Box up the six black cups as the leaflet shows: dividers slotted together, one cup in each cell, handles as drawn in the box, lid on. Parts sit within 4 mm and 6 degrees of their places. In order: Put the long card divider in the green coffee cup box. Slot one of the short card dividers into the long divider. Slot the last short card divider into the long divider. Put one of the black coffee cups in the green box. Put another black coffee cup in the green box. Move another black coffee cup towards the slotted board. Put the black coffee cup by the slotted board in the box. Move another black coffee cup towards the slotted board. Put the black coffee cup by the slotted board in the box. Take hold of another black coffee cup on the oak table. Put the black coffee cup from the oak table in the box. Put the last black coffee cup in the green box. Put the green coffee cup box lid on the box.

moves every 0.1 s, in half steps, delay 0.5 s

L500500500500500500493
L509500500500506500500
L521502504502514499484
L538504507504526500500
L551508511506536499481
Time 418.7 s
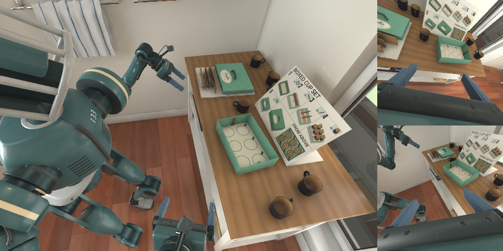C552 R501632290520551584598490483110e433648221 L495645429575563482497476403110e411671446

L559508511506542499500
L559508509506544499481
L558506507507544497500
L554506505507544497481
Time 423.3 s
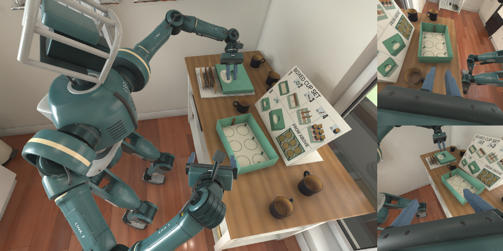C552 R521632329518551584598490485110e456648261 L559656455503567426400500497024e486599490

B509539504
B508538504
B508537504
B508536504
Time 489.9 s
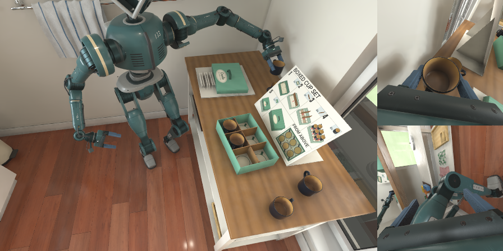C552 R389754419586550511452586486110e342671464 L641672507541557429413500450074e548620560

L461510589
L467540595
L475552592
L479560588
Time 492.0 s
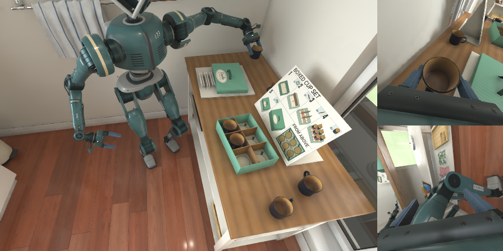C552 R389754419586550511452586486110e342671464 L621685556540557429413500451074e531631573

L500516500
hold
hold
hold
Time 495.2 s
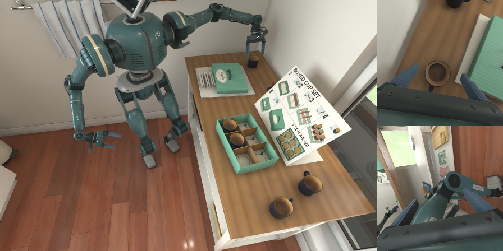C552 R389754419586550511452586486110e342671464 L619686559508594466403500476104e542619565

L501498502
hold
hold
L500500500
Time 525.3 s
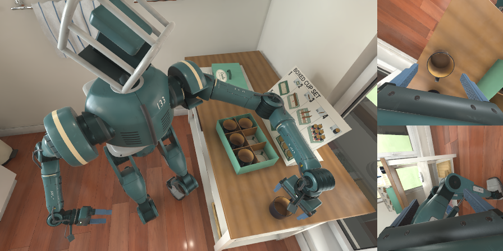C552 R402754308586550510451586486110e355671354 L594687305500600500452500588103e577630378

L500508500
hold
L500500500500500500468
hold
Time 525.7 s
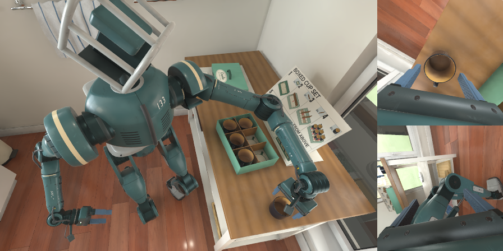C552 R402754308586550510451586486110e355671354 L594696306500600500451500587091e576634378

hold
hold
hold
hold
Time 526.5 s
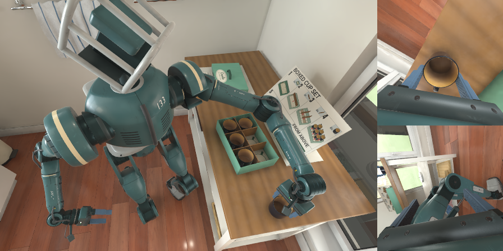C552 R402754308586550510451586486110e355671354 L594698306500600500451500587074e576635378

L499482503
L500458500
L500448500
L501456502
L501474502
hold
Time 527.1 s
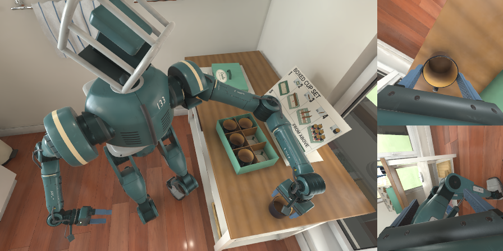C552 R402754308586550510451586486110e355671354 L594697306500600500451500587092e576634379

hold
hold
L500498496
L500496496
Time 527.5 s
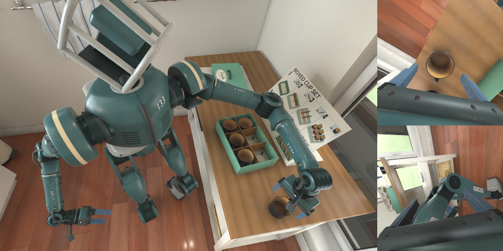C552 R402754308586550510451586486110e355671354 L594688306500600500451500587104e577631379

L501496497
hold
hold
hold
L498518501
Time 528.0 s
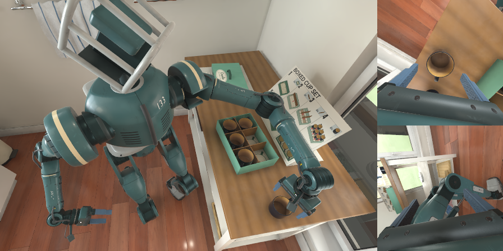C552 R402754308586550510451586486110e355671354 L594687306500600500451500587104e577631379

L497536503500500500492
L499544503
L501536502500500500490
L500528500
L500522500
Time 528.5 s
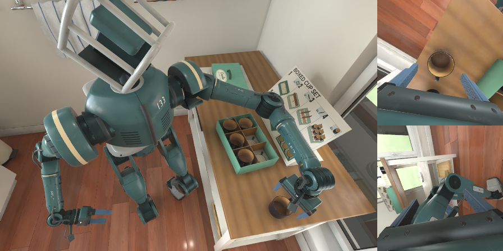C552 R402754308586550510451586486110e355671354 L594687306500600500451500587104e577631379

hold
L500504500
hold
L500500500500500500468
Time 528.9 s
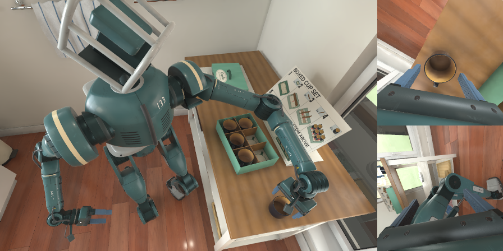C552 R402754308586550510451586486110e355671354 L594694306500600500451500587092e577633379

hold
hold
hold
hold
hold
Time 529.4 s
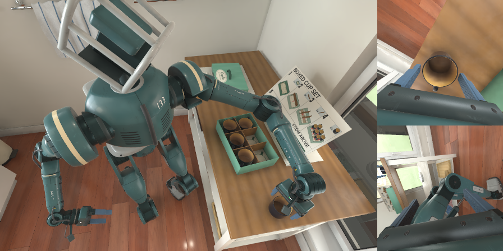C552 R402754308586550510451586486110e355671354 L594697306500600500451500587092e576635379

hold
hold
L499502503500500500530
L499500503
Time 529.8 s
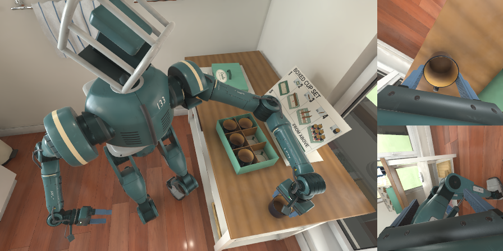C552 R402754308586550510451586486110e355671354 L594697306500600500451500587074e576635379

L499480503
L501458502
L500450500498500501500
L500458500
L500474500
L500490500
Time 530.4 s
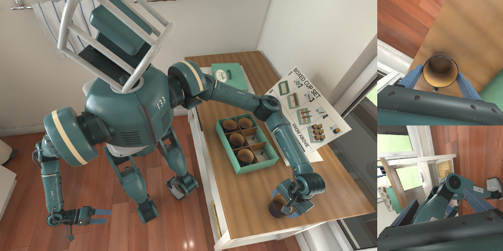C552 R402754308586550510451586486110e355671354 L594697306500600500451500587092e576634379

hold
hold
L499498498
L500496496502500499500
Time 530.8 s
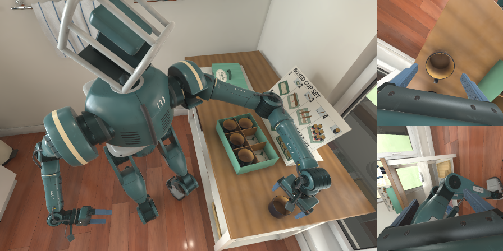C552 R402754308586550510451586486110e355671354 L594688306499600499451501587104e577631380

hold
hold
L501500502
hold
hold
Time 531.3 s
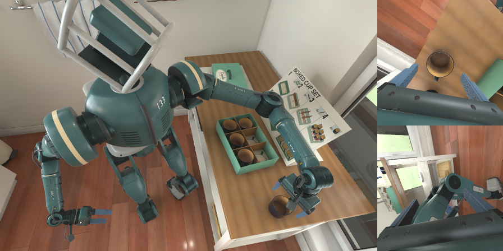C552 R402754308586550510451586486110e355671354 L594687306499600499451500587104e577631379

hold
L498518501
L499536503500502500492
L499544503
L501538502500500500488
L500528500
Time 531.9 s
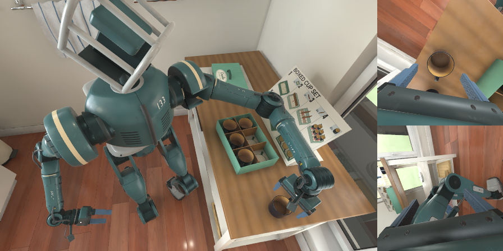C552 R402754308586550510451586486110e355671354 L594687306500600500451500587104e577630379

L500522500
hold
L500504500
hold
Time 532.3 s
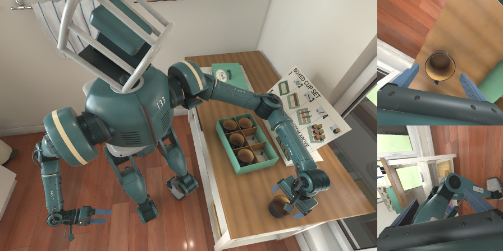C552 R402754308586550510451586486110e355671354 L594694306499600500452500588092e577634379

L500500500500500500468
hold
hold
hold
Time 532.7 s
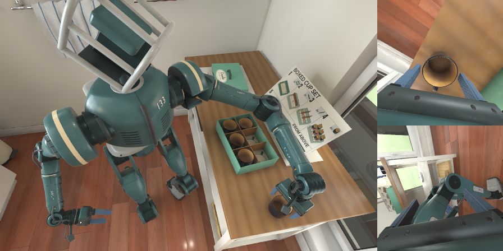C552 R402754308586550510451586486110e355671354 L594698306500600500451500587092e576635379

hold
hold
hold
hold
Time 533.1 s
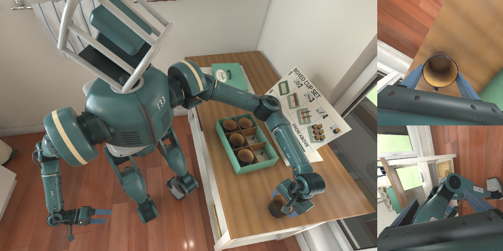C552 R402754308586550510451586486110e355671354 L594698306500600500451500587074e576635379

L499502503500500500530
L499500503
L499480503
L501458502
L500448500
L500458500
L499474498
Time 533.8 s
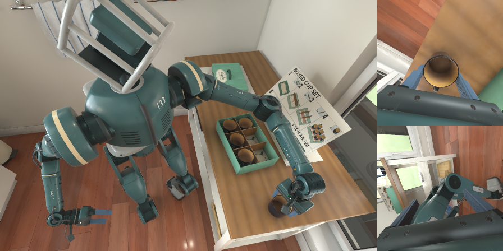C552 R402754308586550510451586486110e355671354 L594698307500600500452500587083e576635379

hold
hold
L500500500
hold
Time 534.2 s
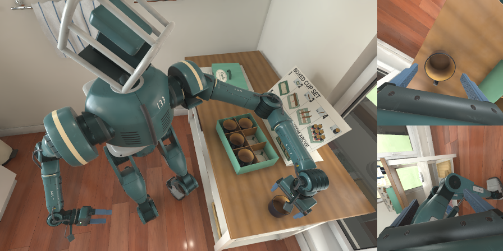C552 R402754308586550510451586486110e355671354 L594690307500600500451500587104e577631380

L501498497
L501496497
L501496497
hold
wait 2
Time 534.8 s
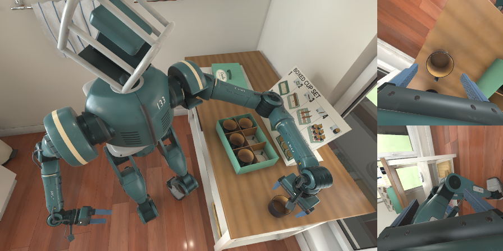C552 R402754308586550510451586486110e355671354 L594688307500600500451500587104e577631380

L498518501
L497536503500502500492
L499544503
L501538502500500500489
L500528500
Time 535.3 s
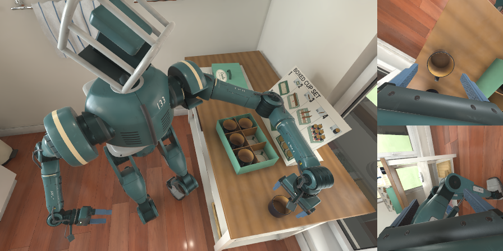C552 R402754308586550510451586486110e355671354 L594687306499600500451500587104e577631380

L500522500
L500512500
hold
hold
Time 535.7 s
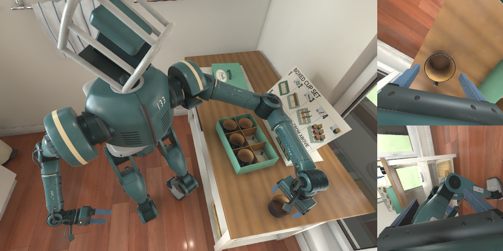C552 R402754308586550510451586486110e355671354 L594695307499600500452500588092e577634380

L500500500500500500468
hold
hold
hold
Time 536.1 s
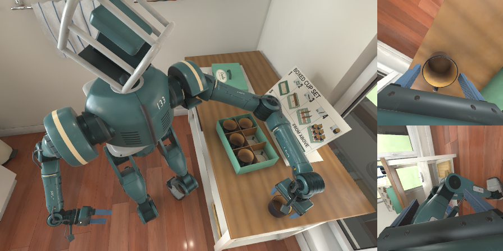C552 R402754308586550510451586486110e355671354 L594697307500600500452500588092e576635379

hold
hold
hold
hold
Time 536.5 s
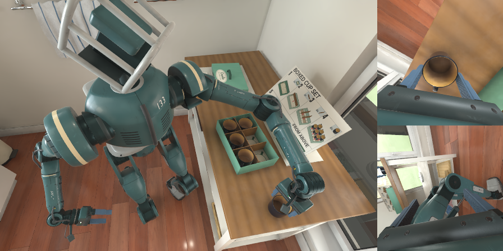C552 R402754308586550510451586486110e355671354 L594697307500600500452500588075e576635379

L499474503
L499446503
L501414502
L498402510
L496406537500492500500e512460538
L494426566500482500500e513466571
L494456590500474500500
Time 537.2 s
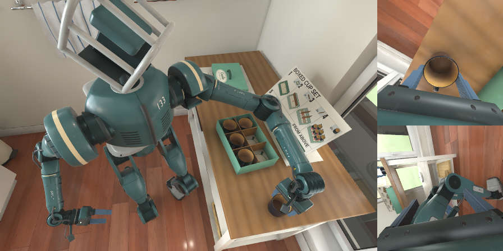C552 R402754308586550510451586487110e355671354 L593694307500600500452500588074e577633380

L492482602501472502500
L489498610501472502500
L490502611501472502500
L489506610501470502500
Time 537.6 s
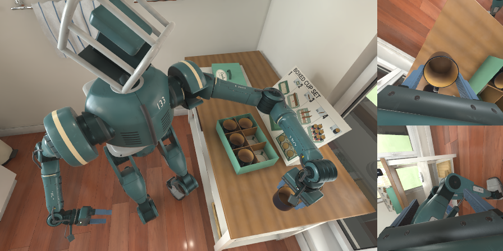C552 R402754308586550510451586487110e355671354 L593676312500600500449500586074e579625388

L488512608501468502500
L489514603500468500500
L491512594500472500500
L494510575501478502500
